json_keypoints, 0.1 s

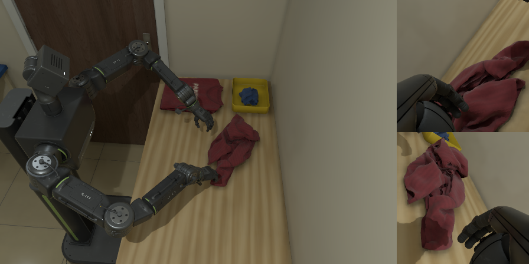R 614 -35 123, 5 5 -100, 74 67 7, 43, tips 13 12 104, 17 67 105, 4 68 105, -11 68 102, -23 70 92. L 585 256 133, 7 -4 -100, -91 40 -8, 39, tips 13 -14 104, 17 -66 105, 3 -66 105, -11 -66 102, -23 -68 91. Base. Camera 628 -743 1265, -4 65 -76, 100 7 1
{"right": {"points": [607.9, -41.1, 243.1, 590.4, -56.6, 121.2, 636.8, -14.2, 125.5], "thumb": [13.0, 11.9, 104.2], "index": [17.4, 67.0, 105.2], "middle": [3.7, 68.0, 105.1], "ring": [-10.8, 68.5, 101.9], "little": [-23.3, 69.7, 91.7]}, "left": {"points": [577.1, 260.5, 252.4, 558.0, 268.0, 130.5, 612.1, 244.4, 135.0], "thumb": [12.7, -13.7, 104.1], "index": [17.4, -65.5, 105.2], "middle": [3.3, -65.6, 105.1], "ring": [-10.7, -66.3, 102.1], "little": [-23.3, -67.9, 91.5]}, "base": [0.0, 0.0, 0.000]}

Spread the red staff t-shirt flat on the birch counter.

{"right": {"points": [627.7, -8.9, 219.1, 611.6, -25.8, 97.1, 656.2, 20.0, 101.7], "thumb": [13.1, 10.6, 104.2], "index": [17.4, 67.3, 105.1], "middle": [3.7, 68.6, 105.0], "ring": [-10.8, 68.9, 101.9], "little": [-23.3, 70.2, 91.7]}, "left": {"points": [600.3, 215.7, 223.3, 580.2, 223.1, 101.3, 636.3, 199.6, 105.9], "thumb": [12.8, -12.4, 104.1], "index": [17.4, -65.4, 105.3], "middle": [3.3, -65.1, 105.3], "ring": [-10.7, -66.5, 102.1], "little": [-22.6, -67.6, 91.3]}}
